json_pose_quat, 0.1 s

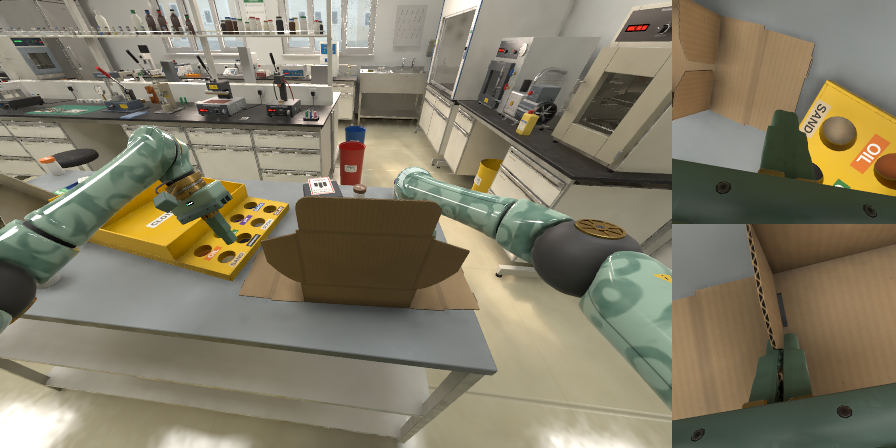R 539 -119 870, -48 -2 -88, -4 100 0, 2. L 533 290 959, -11 -43 -90, -6 90 -43, 0. Base. Head 6 39. Camera 184 10 1304, 77 8 -63, 11 -99 0
{"right": {"position": [0.539, -0.119, 0.870], "rotation": [0.250, 0.019, -0.968, 0.005], "gripper": 0.002}, "left": {"position": [0.533, 0.290, 0.959], "rotation": [0.061, 0.019, -0.973, 0.220], "gripper": 0.000}, "base": [0.000, 0.000, 0.000], "head": [0.105, 0.680]}

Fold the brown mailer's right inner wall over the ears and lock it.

{"right": {"position": [0.538, -0.120, 0.864], "rotation": [0.258, 0.018, -0.966, 0.005], "gripper": 0.000}, "left": {"position": [0.534, 0.290, 0.958], "rotation": [0.062, 0.019, -0.974, 0.219]}, "head": [0.103, 0.680]}
